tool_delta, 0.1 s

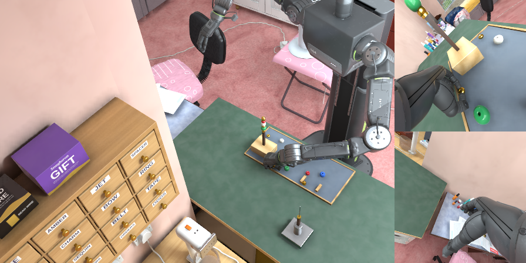R -90 1118 1450, 0 100 0, -84 0 -54, 81, tips 13 -10 103, 18 89 104, 3 90 105, -11 90 102, -24 88 86. L 123 1425 984, 0 100 0, 78 0 -62, 4, tips 14 -26 90, 15 -50 91, 5 -37 54, -8 -34 49, -17 -34 45. Base. Camera 1433, -11 76 65, 99 14 0

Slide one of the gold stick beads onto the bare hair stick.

R500500500 L497503476500500498496t501495498i500503499m500499500r500500500l500499499 B500500500
